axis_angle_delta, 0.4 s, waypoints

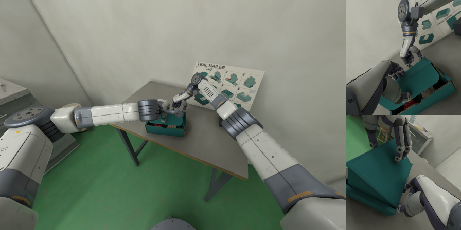R 677 -39 859, -16 2 -99, 13 99 0, 21, tips 14 22 124, 15 73 126, 6 43 75, -10 41 66, -21 39 60. L 580 36 921, 26 -5 -97, -95 19 -26, 52, tips 15 -13 124, 21 -80 125, 4 -80 125, -12 -81 121, -28 -82 109. Base. Head 0 43. Camera 132 -1 1342, 73 0 -68, -1 -100 0

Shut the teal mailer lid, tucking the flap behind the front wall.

right position: 0.0 0.0 0.0; gripper: 2.2; thumb: 0.1 0.0 0.0; index: -0.1 -0.1 0.0; middle: 0.0 0.0 0.0; ring: 0.0 0.0 0.0; little: 0.0 0.0 0.0
left position: -0.2 0.0 -0.9; rotation: -0.18 -0.98 -0.01 4.2; gripper: 3.7; thumb: 0.1 -0.5 0.0; index: 0.0 -0.1 0.0; middle: 0.0 0.0 0.0; ring: 0.0 -0.1 0.0
base: 0.0 0.0 0.0
